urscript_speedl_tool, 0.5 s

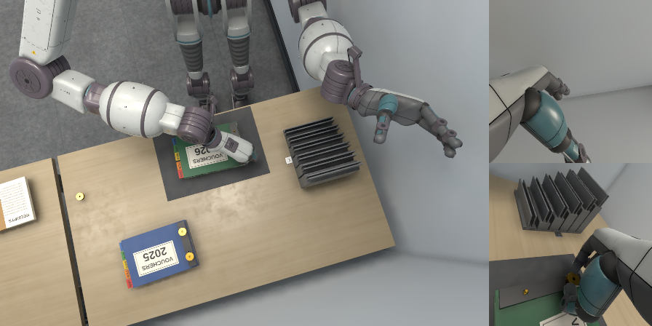R -8 1142 248, 4 100 -1, 90 -4 -44, 10, tips 25 36 133, 26 77 136, 9 56 79. L 339 665 174, -7 -56 -83, -100 -2 10, 119, tips 21 14 152, 30 -130 154, 6 -130 154. Base. Camera 1189, 1 98 19, 100 -1 0

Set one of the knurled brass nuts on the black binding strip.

speedl(in_tool([-0.008, -0.003, -0.002, -0.01, -0.06, 1.85]), a=5) # right
rq_move(255) # right
set_thumb([0.000, 0.004, -0.001]) # right
set_index([0.000, 0.000, 0.000]) # right
set_middle([0.000, 0.000, 0.000]) # right
speedl(in_tool([0.000, 0.000, 0.000, 0.00, 0.00, 0.00]), a=5) # left
rq_move(0) # left
set_thumb([0.000, 0.000, 0.000]) # left
set_index([0.000, 0.000, 0.000]) # left
set_middle([0.000, 0.000, 0.000]) # left
set_base([0.000, 0.000, 0.000])
